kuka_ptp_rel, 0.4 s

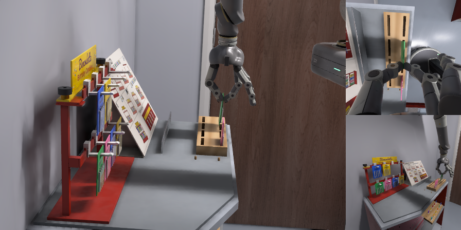R joints 18 49 -47 119 50 40 78, 302 -411 157, -2 -9 -100, -97 24 0, 0, tips 0 -12 175, 30 96 176, 0 9 177, -30 95 176. Torso joints 923. Base. Camera 775 1270 564, -17 -95 -27, -99 17 4

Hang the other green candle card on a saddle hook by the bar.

PTP_REL {A1 -6.25, A2 -4.99, A3 -6.94, A4 0.51, A5 -8.76, A6 5.83, A7 4.90}
